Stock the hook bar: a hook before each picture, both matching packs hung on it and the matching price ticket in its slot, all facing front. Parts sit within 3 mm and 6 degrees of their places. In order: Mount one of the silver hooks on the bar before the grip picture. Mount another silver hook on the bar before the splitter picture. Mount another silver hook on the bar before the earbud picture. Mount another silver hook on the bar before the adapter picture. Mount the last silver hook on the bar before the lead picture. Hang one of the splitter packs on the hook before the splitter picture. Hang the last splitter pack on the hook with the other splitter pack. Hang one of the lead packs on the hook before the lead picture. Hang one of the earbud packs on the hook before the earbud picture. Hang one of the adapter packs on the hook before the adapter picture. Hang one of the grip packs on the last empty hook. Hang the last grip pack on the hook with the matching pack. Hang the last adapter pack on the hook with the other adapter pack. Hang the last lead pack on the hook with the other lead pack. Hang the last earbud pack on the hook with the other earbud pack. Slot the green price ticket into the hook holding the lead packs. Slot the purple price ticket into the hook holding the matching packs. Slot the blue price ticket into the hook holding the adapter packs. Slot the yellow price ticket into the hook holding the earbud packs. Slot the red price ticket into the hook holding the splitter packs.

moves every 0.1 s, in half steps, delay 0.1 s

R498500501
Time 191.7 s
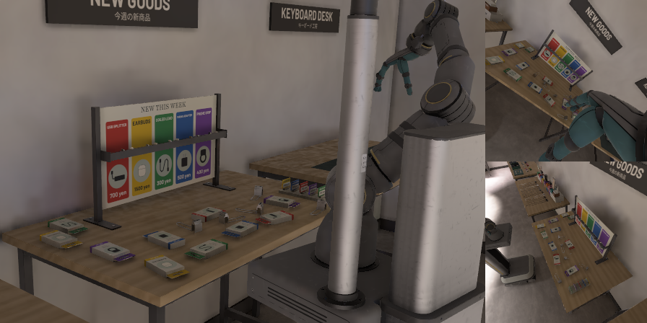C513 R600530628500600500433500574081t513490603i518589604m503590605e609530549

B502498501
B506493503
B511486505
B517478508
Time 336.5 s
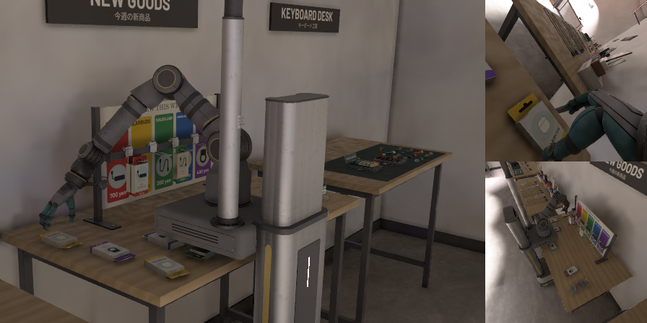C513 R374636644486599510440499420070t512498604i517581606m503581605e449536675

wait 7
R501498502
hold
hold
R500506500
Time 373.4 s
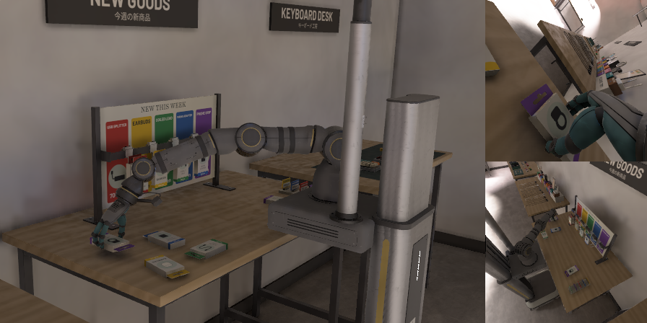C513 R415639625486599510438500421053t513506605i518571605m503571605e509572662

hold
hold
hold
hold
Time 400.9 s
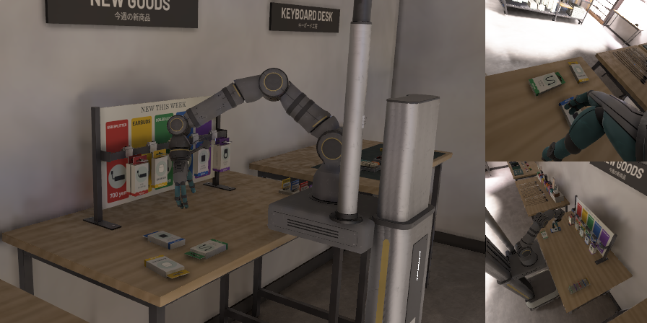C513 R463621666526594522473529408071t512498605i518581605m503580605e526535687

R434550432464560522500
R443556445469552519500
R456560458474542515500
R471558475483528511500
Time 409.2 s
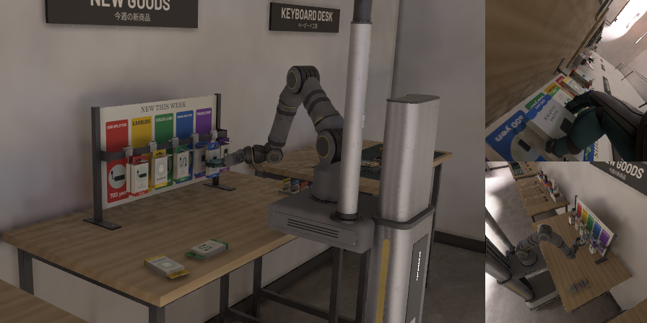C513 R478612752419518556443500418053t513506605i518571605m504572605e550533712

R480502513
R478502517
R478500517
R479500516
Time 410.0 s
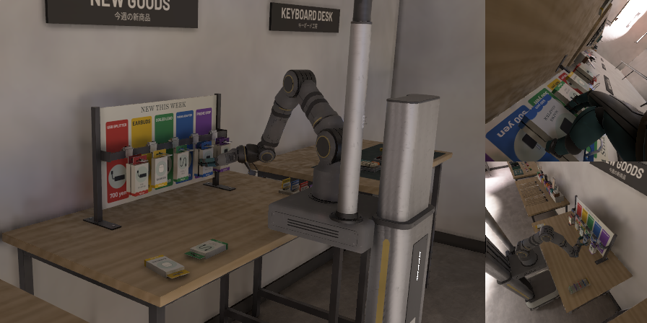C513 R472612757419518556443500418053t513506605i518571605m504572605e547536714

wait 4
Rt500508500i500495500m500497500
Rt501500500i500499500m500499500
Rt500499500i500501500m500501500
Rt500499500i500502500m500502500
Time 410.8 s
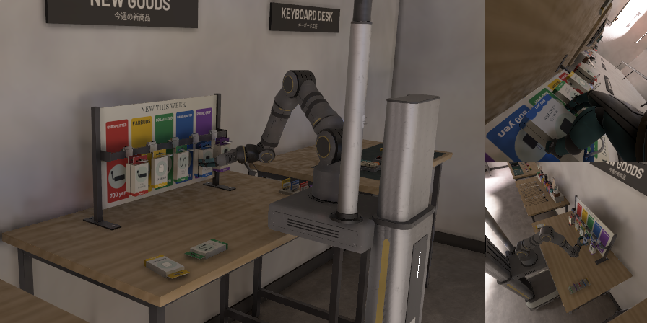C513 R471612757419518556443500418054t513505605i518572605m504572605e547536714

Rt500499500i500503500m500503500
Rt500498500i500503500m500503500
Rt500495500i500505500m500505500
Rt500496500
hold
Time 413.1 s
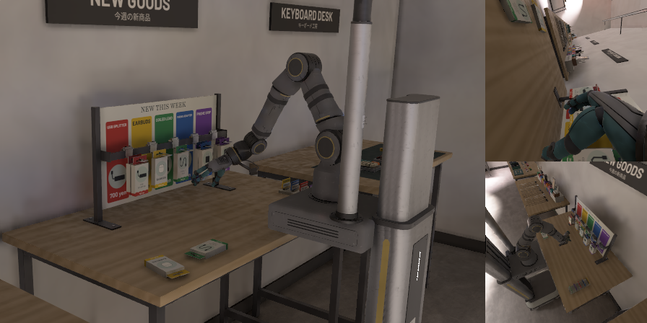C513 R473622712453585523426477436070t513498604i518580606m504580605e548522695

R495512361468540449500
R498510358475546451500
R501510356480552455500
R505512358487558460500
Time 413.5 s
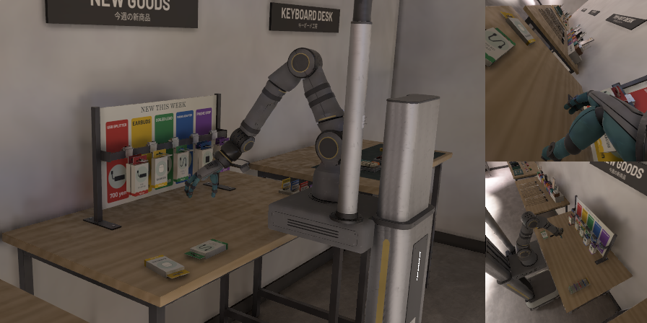C513 R472624691481597512412489455070t513498604i518580606m504580605e548518685

R510514362492562463500
R515514368500564470500
R518514375506566478500
R521512386512568489500
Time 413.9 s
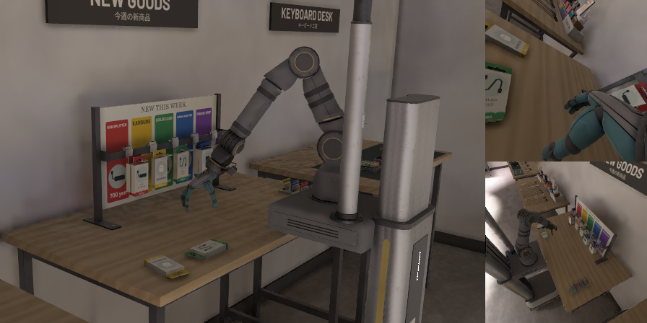C513 R474627664511599506401511491070t513498604i518580606m504580605e545518675

R522512397516570498500
R525514411518568507500
R525518423520564513500e466530435
R524526439518552517500
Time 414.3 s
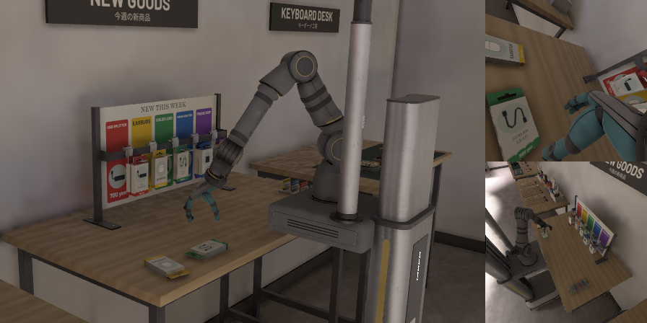C513 R478629648518598507405516527070t513498604i518580606m504580605e541520662

R519534453516540518500
R514540469511524514500
R508540484504514509500
R504528495501506504500
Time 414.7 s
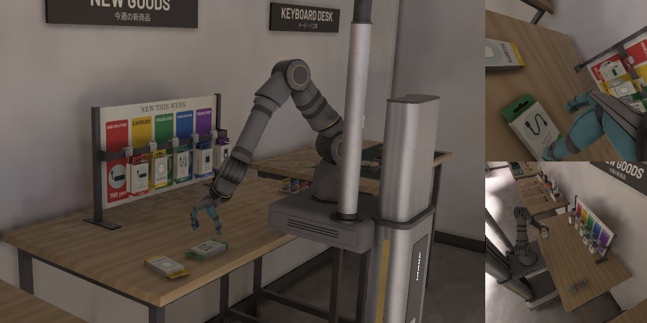C513 R481634637512598514417502556070t513498604i518580606m504580605e535526652

hold
hold
hold
hold
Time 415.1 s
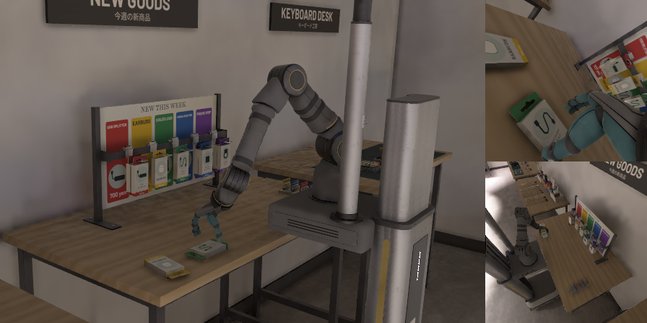C513 R482638636510599514419500558070t513498604i518580606m504580605e533529650

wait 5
R500498503
hold
hold
R501508502
R501520502
R501534502
R501542502
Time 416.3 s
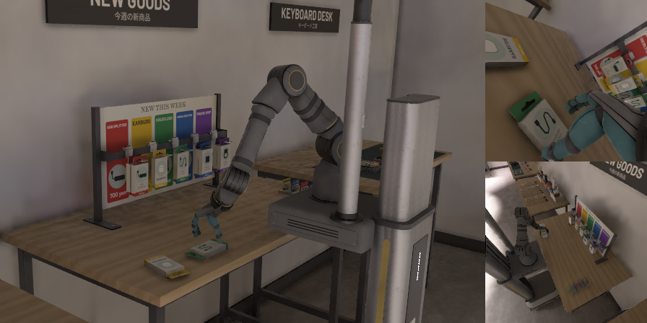C513 R482639636510598514419500558070t513498604i518580606m504580605e533529650

R501540502
R501534502
hold
hold
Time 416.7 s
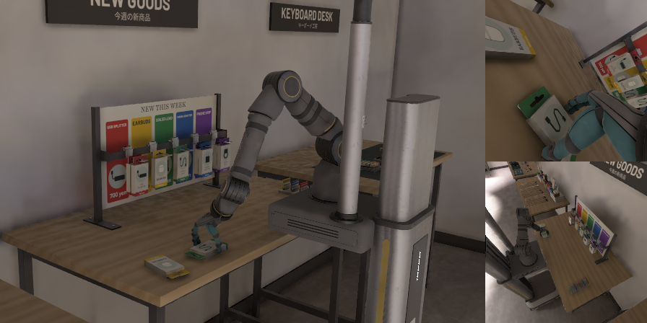C513 R482646636510598514419500558070t513498604i518580606m504580605e530533647

R500502503
Rt500503500i500498500m500497500
Rt500505500i500496500m500495500
Rt499505500i500496500m500495500
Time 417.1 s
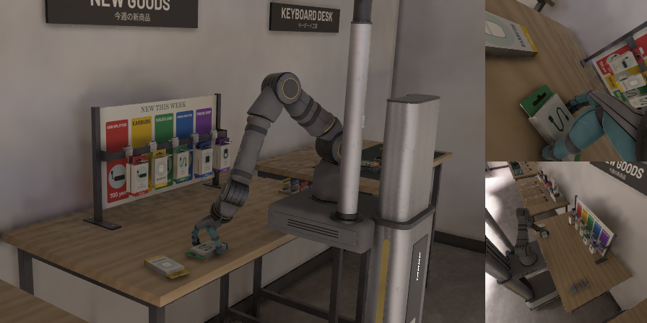C513 R482647636510598514419500558070t513498604i518580606m504580605e529534647

Rt499505500i500496500m500495500
Rt500505500i500496500m500495500
Rt500505500i500496500m500495500
Rt500499500i500496500m499500500
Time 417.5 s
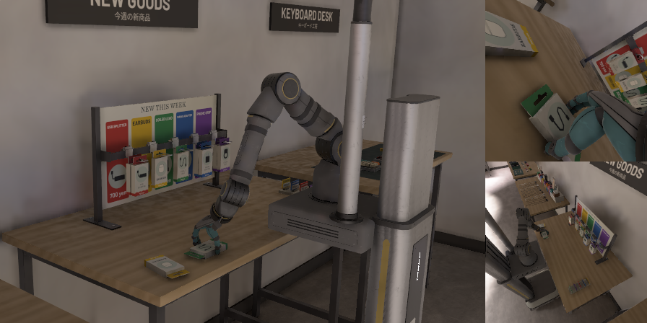C513 R482647636510598514419500558056t513505604i518574605m504573605e529534647

Rt500499500i499500500m500501500
Rt500506500i500498500m500498500
Rt501514500i500494500m500496500
R501496502t501518499i500491500m500494500
R501488502t501515499m500494499
R501476502t500515499i499490500m500493499
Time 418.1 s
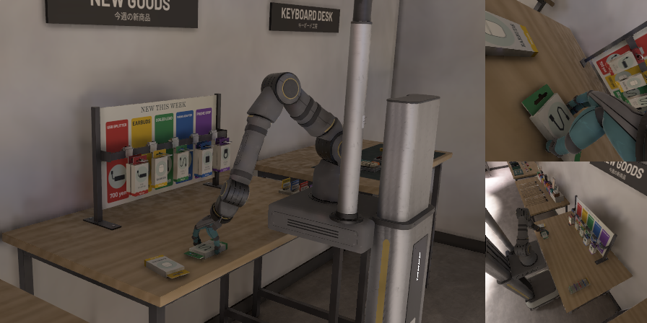C513 R482647636510599514419500558053t513507605i518573605m503573605e529534647

R500460503
R500448503i500490499
R500448503
R501454502
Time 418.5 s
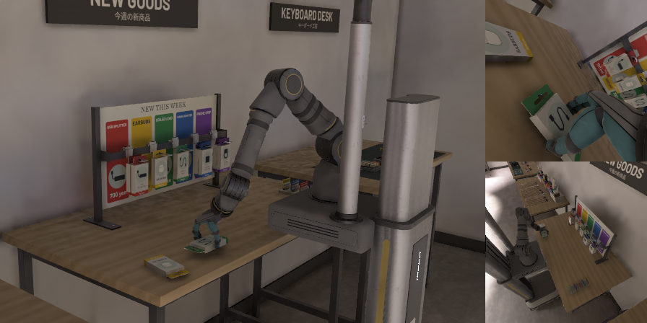C513 R482642636510599514419500558053t513507605i517572606m503572605e532531649

R501472502
hold
R500496503
hold
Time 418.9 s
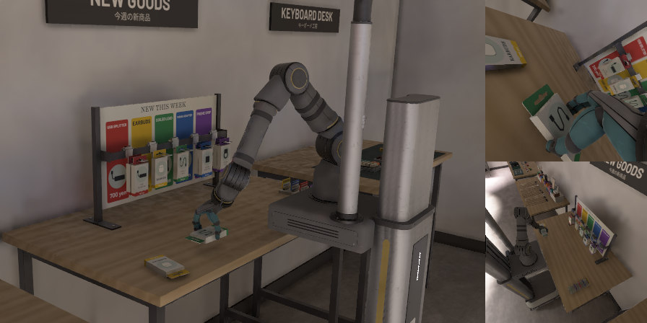C513 R482636636510599514418500558053t513507605i518572605m503572605e534527651

hold
R499478508503496498500
R498460514510490493500
R498450527519476485500
R496452538530464477500
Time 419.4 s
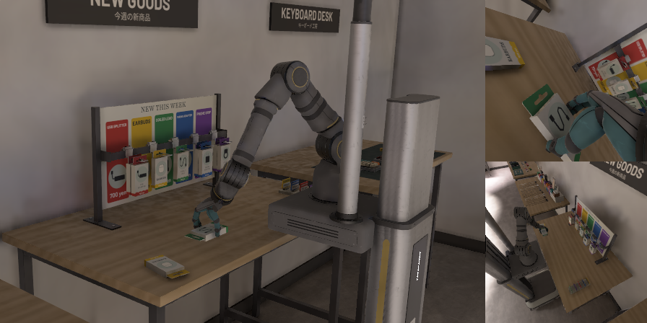C513 R482633637511598516417500556053t513507605i518572605m503572605e536526652

R496462551540454470500
R495468556546448465500
R496476561548446461500
R496480564550446460500
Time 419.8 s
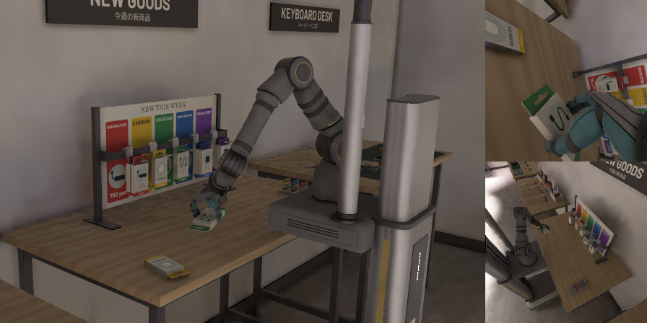C513 R482627643518592535408503539053t513507605i518572605m503572605e538524655

R496482564550448457500
R495482566550450454500
R496482568549450452500
R497482572548452451500
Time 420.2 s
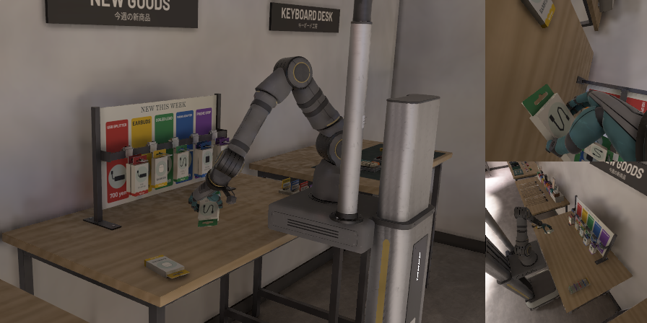C513 R481622656522569569403522509053t513507605i518572605m503572605e537524656

R499482574550452450500
R497482575548454448500
R496482574549456445500
R496480574549458445500
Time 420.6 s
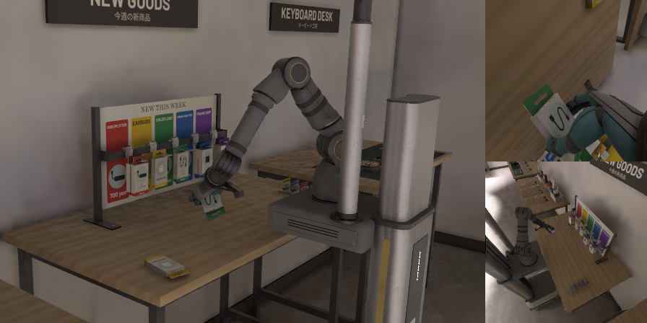C513 R480619669516540590413549493053t513507605i518572605m503572605e536524658

R496480574548460444500
R496480574548460444500
R495482572545462440500
R495484572545462440500
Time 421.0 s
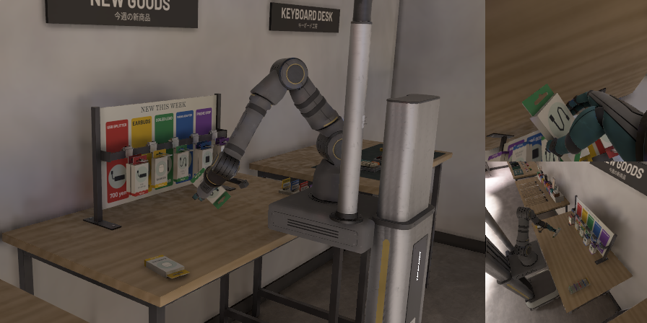C513 R479614681501510599436577492053t513507605i518572605m503572605e534525660

R493484570546464438500
R494486568546466438500
R494486565544468436500
R493488563544470436500
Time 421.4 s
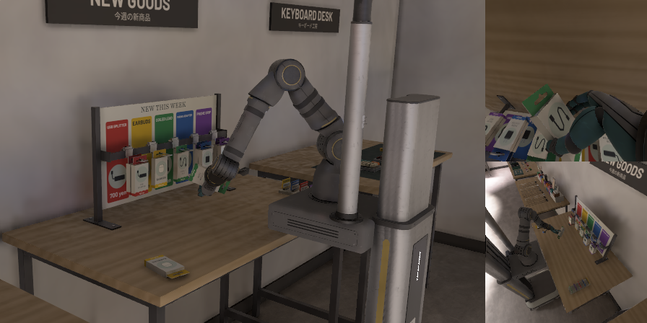C513 R477611692481490598464593503053t513507605i518572605m503572605e533526662

R494488562543472434500
R492490559543472434500
R492492556542474433500
R493494553544474432500
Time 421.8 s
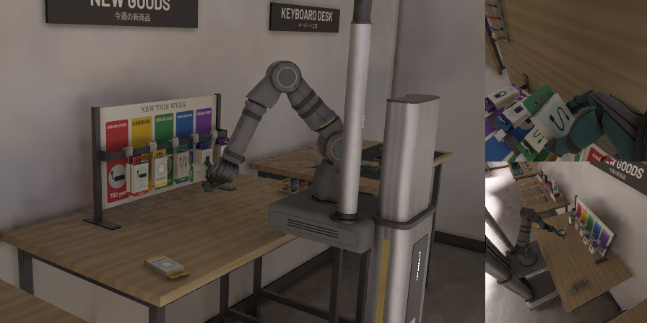C513 R475609703455477586503596527053t513507605i518572605m503572605e531527664

R493494550542476430500
R493496550542478430500
R492500546540480430500
R493502543540482430500
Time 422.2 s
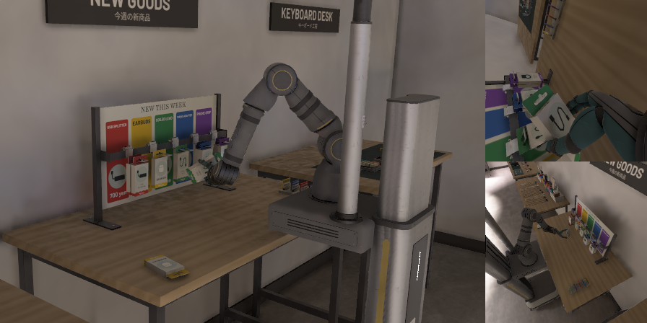C513 R473608711434480573533579552053t513507605i518572605m503572605e529529665

R493504540540484427500
R492504539540484427500
R489504541538486428500
R486506541535488431500
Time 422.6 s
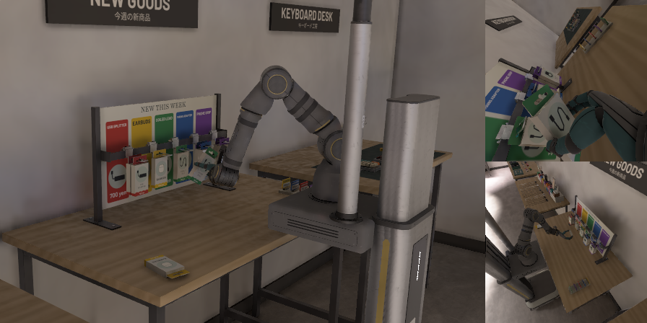C513 R471609718422495562554545571053t512507605i518572605m503572605e526532666

R483506543531490439500
R479506541527492449500
R475504539518494464500
R473502533511498479500
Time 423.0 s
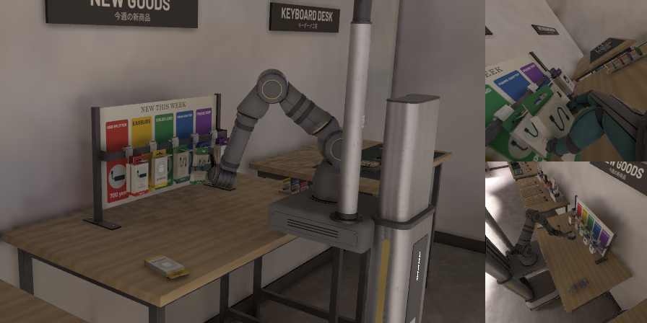C513 R468611724420513558559509580053t512507605i518572605m503572605e523535667

R480500523504500489500
R490500513502500496500
hold
hold
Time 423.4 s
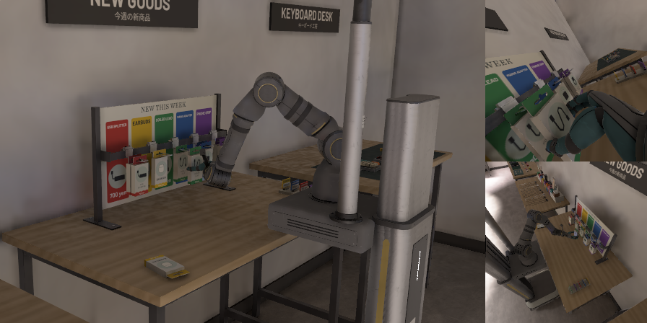C513 R464611729421519558559499581053t512507605i518572605m503572605e521537668

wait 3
R496500505
R493500508498498501500
R490500510
R488500511
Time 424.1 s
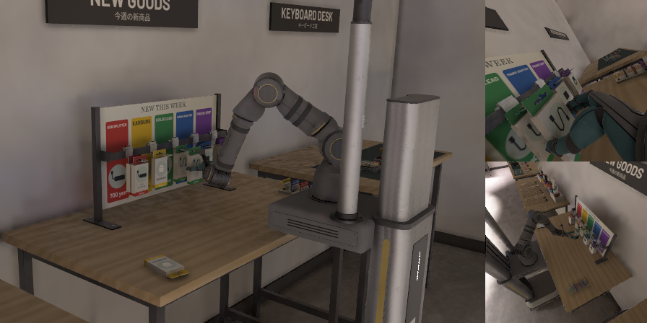C513 R464611729420519558558499581053t512507605i518572605m503572605e521537668

R487500510
R486500511
R482502513
R481502517
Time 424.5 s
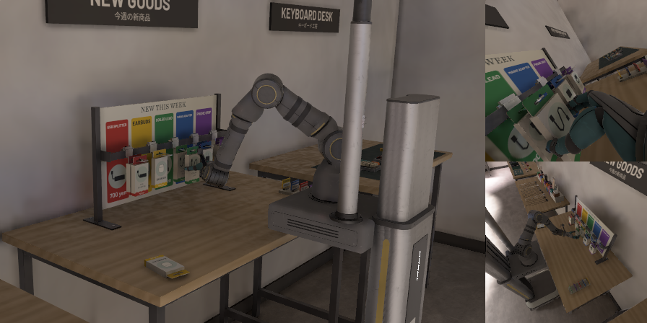C513 R462612731420519557558500582053t512507605i518572605m503572605e521538669

R477502520
R478500517
R479500516
R484498512
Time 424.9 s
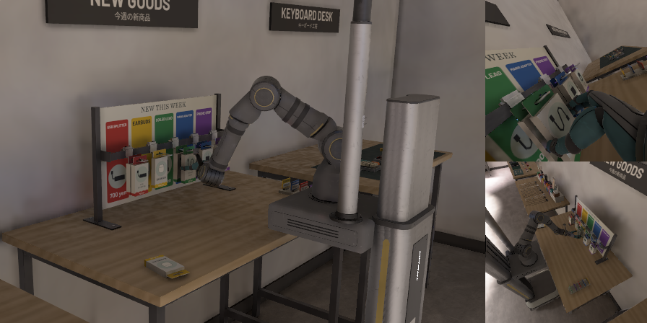C513 R458612733420519557558500581053t512507605i518572605m503572605e519540670

R490500510
R496500505
R500502503
hold
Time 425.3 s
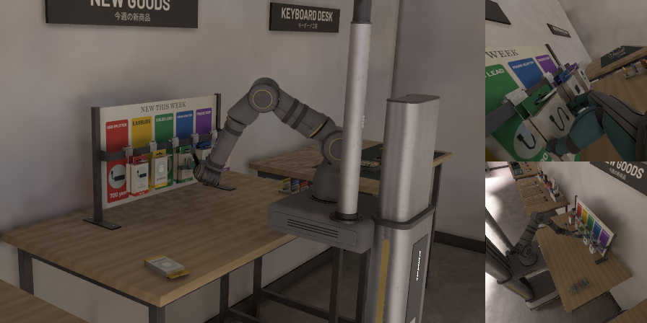C513 R456612735420519557558500581053t512507605i518572605m503572605e518541670

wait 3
Rt500508500i500495500m500497500
Rt499500500i500499500m500499500
Rt500499500i500501500m500501500
Rt500499500i500502500m500502500
Rt500499500i500502500m500503500
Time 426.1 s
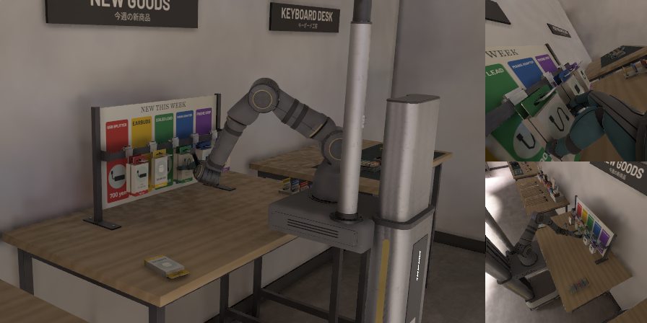C513 R456612735420519557558500582057t512504605i518573605m503574605e518541670

Rt500498500i500503500m500503500
Rt500495500i500505500m500505500
hold
hold
hold
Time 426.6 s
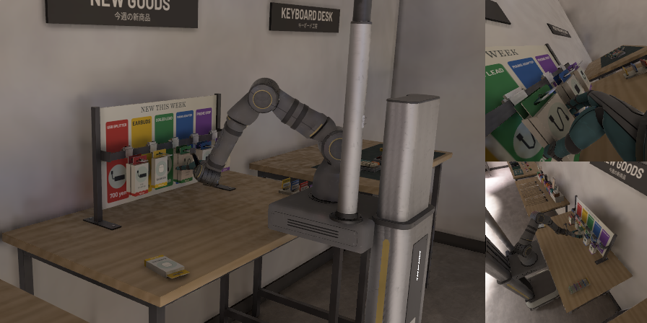C513 R456612735420519557558500582066t512500605i518578605m503578605e518541670

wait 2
R514500492e505492504
R530500480498500501500
R545500460492500509500
R549500445486498521500
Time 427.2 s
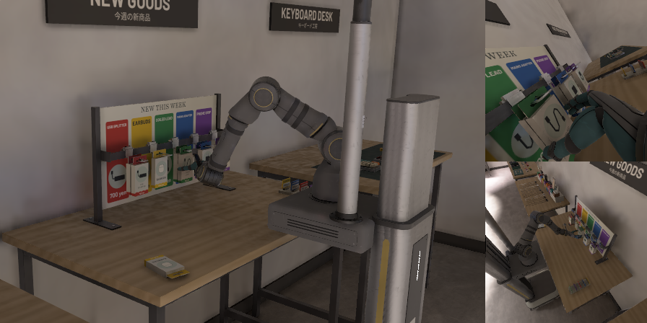C513 R458612733420519557558501582068t512499605i518579605m503579605e519540671

R536502438474498535500
R516504438465496547500t500499500i500502500m500501500
R498504444457498556500
R487506450452498556500
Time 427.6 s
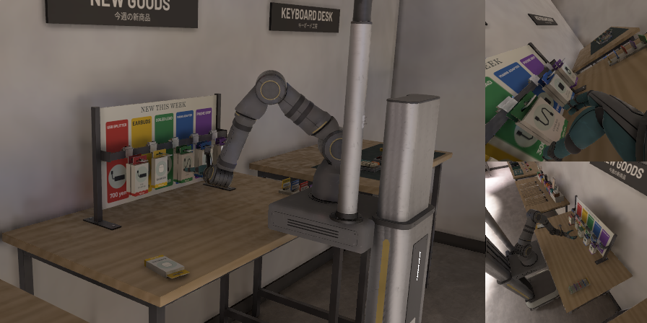C513 R464613722416510553554525581069t512499605i518580605m503580605e523535668

R482506451450500556500
R480508450448502554500
R479508446447504553500
R478508441446506551500
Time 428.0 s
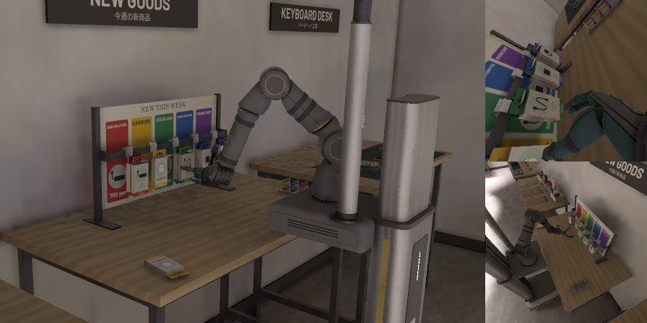C513 R461613714415497553540562568070t512498605i518581605m503580605e525532668

R477508437445508550500
R476510433442510546500
R475512428443512544500
R476514425441512542500
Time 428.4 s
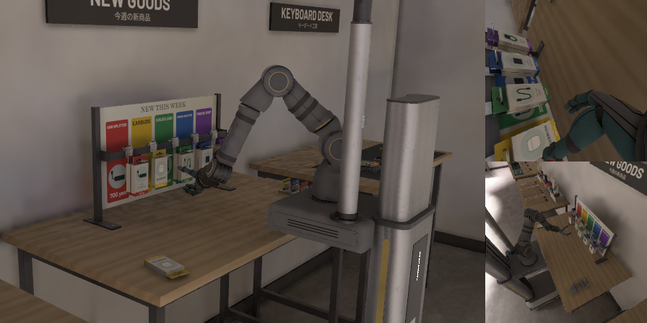C513 R457615703420491559520589541070t512498605i518581605m503580605e527530668

R477514420440514540500
R479514416438514537500
R478514411435516534500
R481516409434518532500
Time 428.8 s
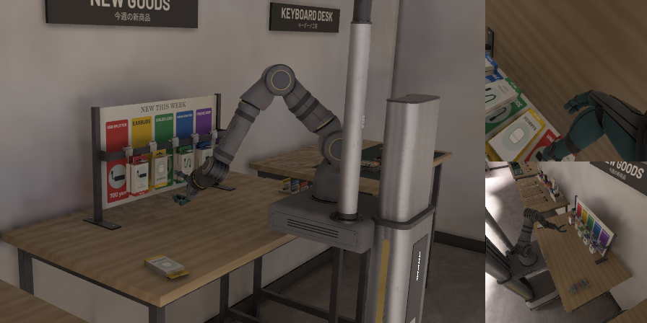C513 R453618689427495568499600507070t512498605i518581605m503580605e528530667

R480516405435520530500
R483516402435522527500
R484516399433522524500
R485516398433524521500
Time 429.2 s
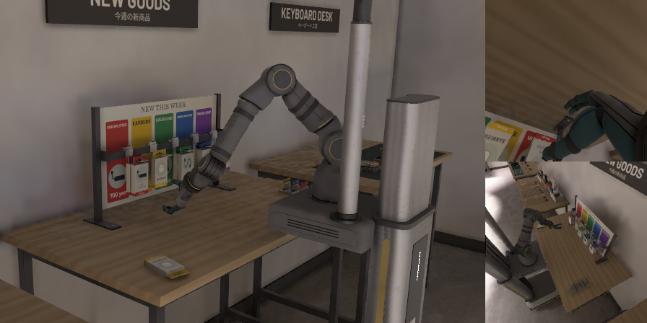C513 R450621673436510576480594471070t512498605i518581605m503580605e528530666

R487514397432524516500
R490514394432526514500
R494514394430526510500
R497514394430526508500
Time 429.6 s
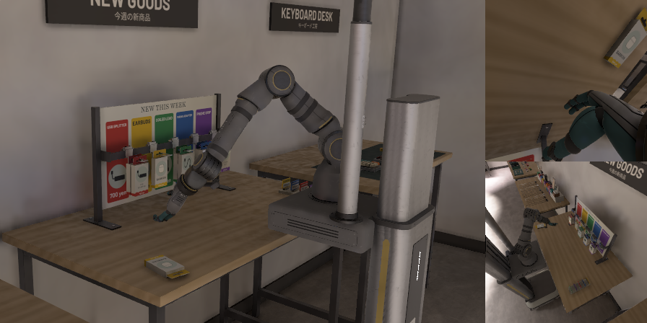C513 R448624657444531577467576445070t512498605i518581605m503580605e526531665

R498512396431528505500e488512504
R502512398433528501500
R507510400432530496500
R511508402432530494500
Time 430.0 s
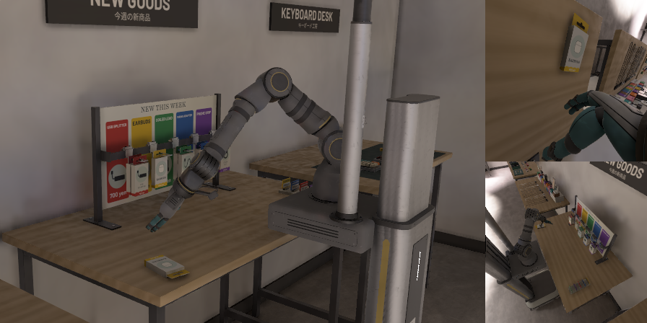C513 R448628636456562565452545425070t512498605i518581605m503580605e525533664

R516508405432532489500
R518508408432530486500
R523510412434530482500
R523512415438530482500
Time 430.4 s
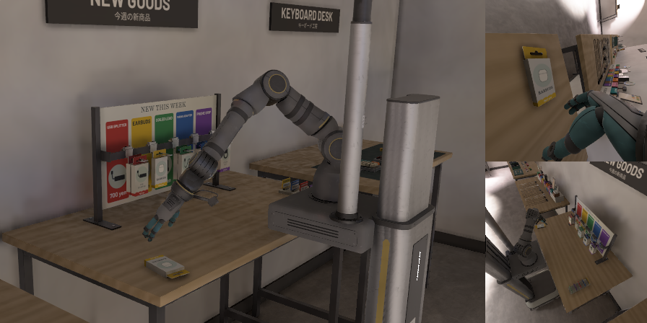C513 R451630619470586542439517422070t512498605i518581605m503580605e523535664

R525518423447526480500
R522528436455522481500
R516532455469514486500
R509534473481508492500
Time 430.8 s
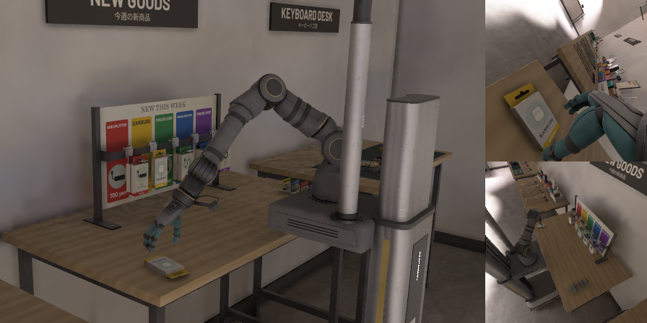C513 R455634605485597518429502430070t512498605i518581605m503580605e521538664

R504524489
hold
R501502502
R501500502
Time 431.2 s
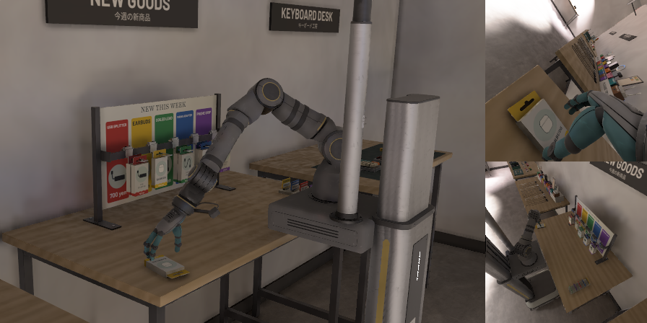C513 R456638603488598513427500431070t512498605i518581605m503580605e519541662

hold
hold
hold
R501508502
R501518502
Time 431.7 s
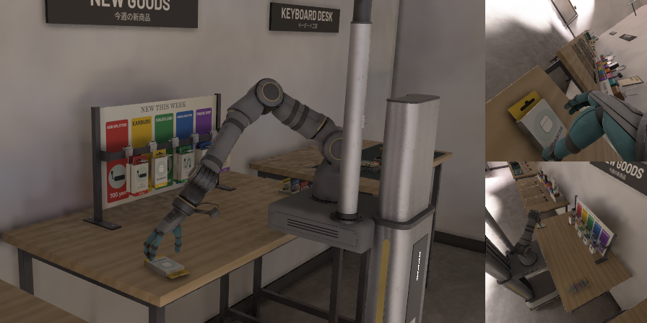C513 R456638602488598513427500431070t512498605i518581605m503580605e519541662

R501532502
R501540502
R501540502
R501532502
